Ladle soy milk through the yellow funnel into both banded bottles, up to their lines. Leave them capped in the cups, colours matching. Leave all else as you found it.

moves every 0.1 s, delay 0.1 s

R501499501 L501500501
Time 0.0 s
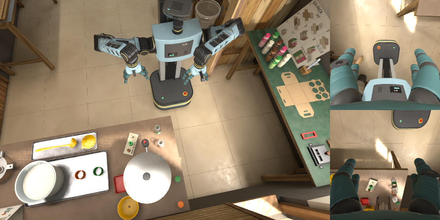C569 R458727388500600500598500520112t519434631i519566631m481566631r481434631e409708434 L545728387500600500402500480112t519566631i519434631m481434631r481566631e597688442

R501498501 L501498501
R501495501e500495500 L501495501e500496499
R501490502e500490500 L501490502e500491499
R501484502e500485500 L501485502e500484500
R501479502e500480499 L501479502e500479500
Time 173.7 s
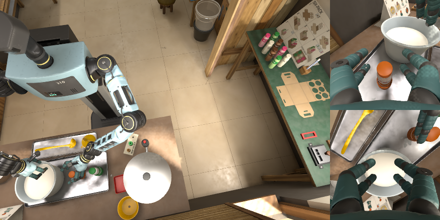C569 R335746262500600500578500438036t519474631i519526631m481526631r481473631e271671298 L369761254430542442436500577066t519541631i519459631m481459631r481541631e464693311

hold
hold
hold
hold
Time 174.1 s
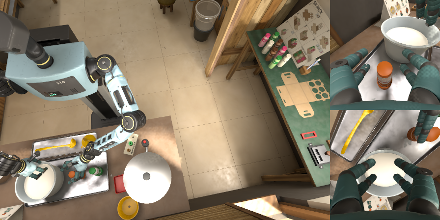C569 R335746262500600500578500438036t519474631i519526631m481526631r481473631e271671298 L369761254430542442436500577066t519541631i519459631m481459631r481541631e464693311

hold
R505501501 L501494502
R513502499 L502490504499498501500
R529505495 L505488512497494504500
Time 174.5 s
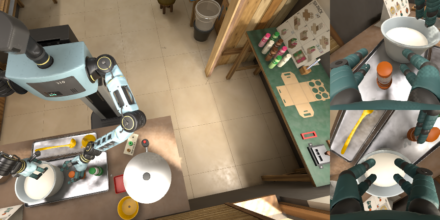C569 R336747262500600500578500438036t519474631i519526631m481526631r481473631e271671298 L369760254430542442436500577066t519541631i519459631m481459631r481541631e464693311

R546509491 L508493521494488507500
R562513488e555503464 L513510531490481509500
R571516486 L517529537487476511500
R567521488 L518544537486476511500
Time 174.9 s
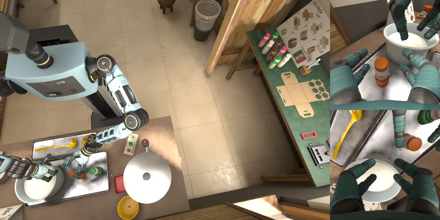C569 R351750258500600500578501438036t519474631i519526631m481526631r481473631e282672290 L371760260437533429425501567066t519541631i519459631m481459631r481541631e467696314

R556525490 L516550533486479511500
R537523494 L512542525489485508500
R520519497 L507530517492490505500
R508512499 L504516509
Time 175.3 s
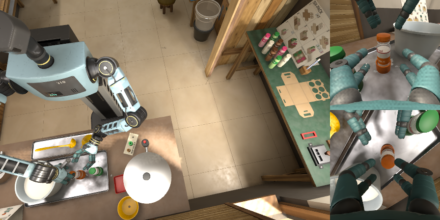C569 R368758255499600501578501438036t519474631i519526631m481526631r481473631e301676282 L377775270452515413412500548066t519541631i519459631m481459631r481541631e463717324

L501507504498498501500
hold
hold
hold
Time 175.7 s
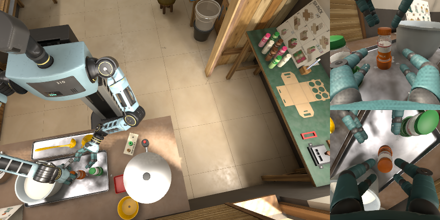C569 R369760255500600500578500438036t519474631i519526631m481526631r481473631e303678281 L378777271455512412411500546066t519541631i519459631m481459631r481541631e460721327

R500501501500501500500t500504500i500496500m500496500r500504500 L499500498t500495500i500505500m500505500r500496500
R501503502t500505500 L498501494t500494500r500495500
R501508502i500496500m500496500 L494502487i500505500m500505500e490498492
R501512502t500505500i500496500m500496500r500504500 L491502481t500495500i500505500m500505500r500495500
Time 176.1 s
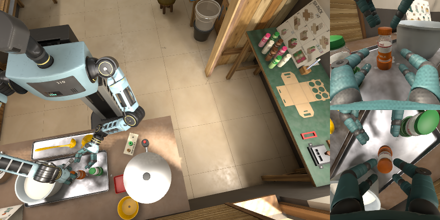C569 R370761255500600500578500437029t519478631i519523631m481523631r481476631e303678281 L377778270455512412411500546058t519537631i519462631m481463631r481538631e460721327

R501512501t500505500i500496500m500496500 L488503476t500495500i500505500m500505500r500495500
R500509501t500505500i500496500m500496500r500504500 L487503474t500495500i500505500m500505500r500495500
Rt500505500i500496500m500496500r500504500 L487503475t500495500i500505500m500505500r500495500
Rt500505500i500496500m500496500 L489503478t500495500i500505500m500505500r500495500
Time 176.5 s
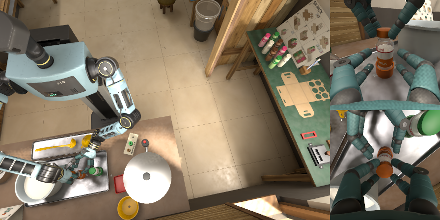C569 R370765255500600500578500437019t519483631i519519631m481519631r481480630e304680281 L374779261455512412411500546047t519531631i519468631m481468631r481533631e454721324

Rt500505500i500496500m500496500r500504500 L491501484t500495500i500505500m500505500r500495500
Rt500499500i500496500m500501500 L494501490t500496500i500505500m500505500r500495500
R501500501i500496500r500504501 Lt500496500i500505500m500505500r500494500
Rt500504499i500497499m500496499r500502500 Lt500501500i500499500m500501500r500494500
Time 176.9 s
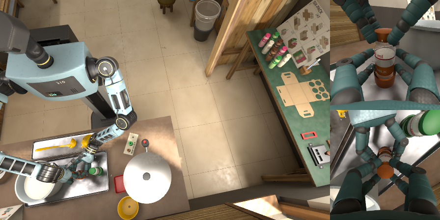C569 R370765255500600500578500437014t519485631i519515631m481518631r481483631e304680281 L371780256455512412411500546038t519527631i519472631m481473631r481527631e449721322

Rt500510497i500489496m500487496r500510496 Lt500499500i500501500m500502500r500498500
R500500501500503500500t500514495i500482492m500480493r500517492 Lt500493498i500511497m500512497r500490497
R500500501500515500500i500483492 Lt500486496i500522494m500522493r500480493
R500500501500531500500 L500499500t500482494i500527490m500528489r500473489
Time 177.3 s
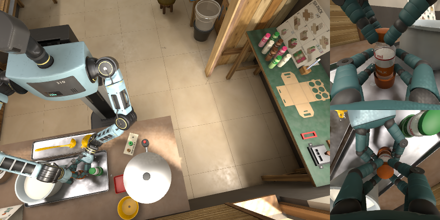C569 R370765255500600500576500435006t519490630i519512630m481516631r481485630e304680281 L371780256455512412411500546036t519526631i519474631m481473631r481525631e449721322

R500500502500548500500m500483493 Li500526491m500527490r500474490
R500500502500560500500m500482493r500516493 Li500525491
R500500502500567500500t499511495i500482492m500480491r500519492e501500500
R500500501500570500500t499513494i500480490m500477490r500521490 Li500524491
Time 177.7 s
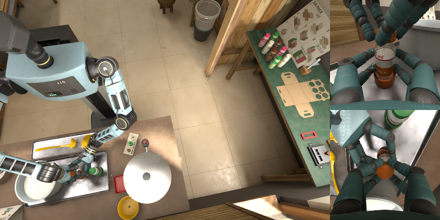C569 R370765255500600500531500405005t519490630i519512630m481516631r481485630e304681281 L370780256455512412411500546033t518525630i519475631m481475631r481524631e449721322

R500500501500571500500t499514493i500479489m500476488r500523489
R500500502500571500500
R500500502500571500500 L500499500500500500500
R500499502500571500500
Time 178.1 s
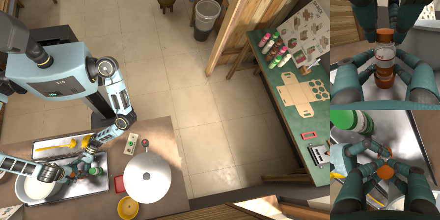C569 R370765255500600500452500412004t519492629i519511630m481515630r481486630e305681281 L370780256455512412411500546033t518525630i519476630m481475631r481524631e449721322

R500500502500571500500e500500500
R500500502500571500500
R500500502500571500500
R500500502500571500500
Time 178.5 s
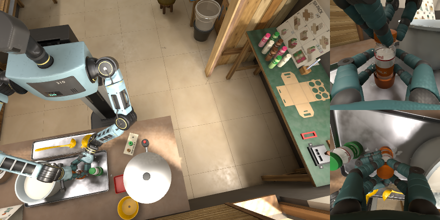C569 R370765255500600500403500476003t519492629i519511630m481515630r481486630e304681281 L370780256454512412411500546033t518525630i519476630m481475631r481524631e449721322

R500500502500571500500
R500500502500571500500
R500500502500572500500
R500500502500572500500
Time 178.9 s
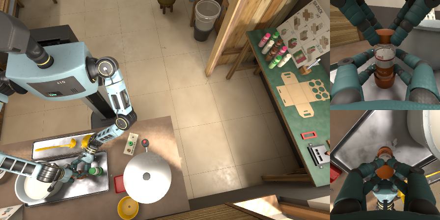C569 R370766255500600500416500555003t519492629i519511630m481515630r481486630e304682282 L371780256454512412411500546033t518525630i519475630m481475631r481524631e449721322

R501500502500571500500e501501500
R501500502500571500500
R501500502500571500500
R501500502500571500500
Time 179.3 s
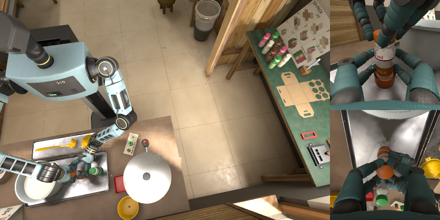C569 R370766255500600500484500599003t519492629i519511630m481515630r481486630e304683282 L371780256455512412411500546033t519524630i519475630m481475631r481524631e449721322

R500500501500571500500
R500500501500571500500
R500500501500571500500e501502500
R501499502500571499500
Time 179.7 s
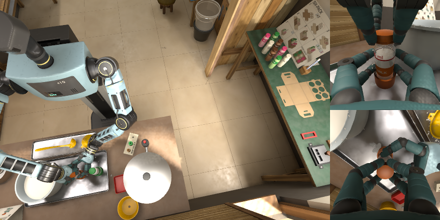C569 R370766255500600500561500579003t519492629i519511630m481515630r481486630e303684282 L371780256455512412411500546033t519524630i519475630m481475631r481524631e449721322

R501499502500566499500
R501499502500557500500
R500499501500539500500
hold
